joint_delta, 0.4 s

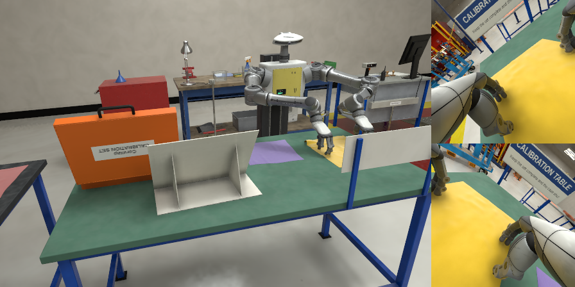R joints 75 38 -68 72 -126 64 -127, 769 -84 22, 1 0 -100, 100 3 1, 53, tips 13 16 134, 26 85 135, 7 85 135, -11 43 72. L joints 71 45 -77 95 44 -67 76, 763 138 22, 1 0 -100, -100 -2 -1, 52, tips 13 -17 134, 26 -86 136, 7 -85 136, -11 -43 71. Torso joints 634. Base. Camera 1977 -888 630, -91 17 -38, 21 98 -5

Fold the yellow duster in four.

R494497498499492491505486t501505500i500492500m500492500r500500500 L495499493497489511508487t501495500i500508500m500508500r500500500 T501 B500500500
